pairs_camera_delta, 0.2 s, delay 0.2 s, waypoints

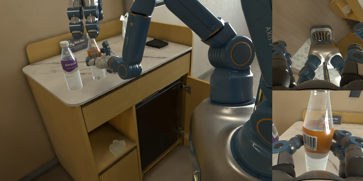R -174 -148 958, -69 -32 65, 72 -40 56, 50, tips 0 -36 115, 15 36 117, -15 36 117. L -94 -153 465, 8 86 51, 3 -52 86, 115, tips 0 72 116, 15 -71 117, -15 -71 117. Camera 1247, -8 -86 -51

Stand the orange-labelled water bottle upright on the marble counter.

R: position x=+1 y=+2 z=+1 rotation rx=-0.1 ry=+0.1 rz=+0.1 grip=-14 thumb thumb_x=+0 thumb_y=+11 thumb_z=-3 index index_x=+1 index_y=-9 index_z=-3 middle middle_x=+1 middle_y=-9 middle_z=-2 | L: position x=+0 y=+0 z=+0 rotation rx=-0.1 ry=+0.0 rz=-0.3
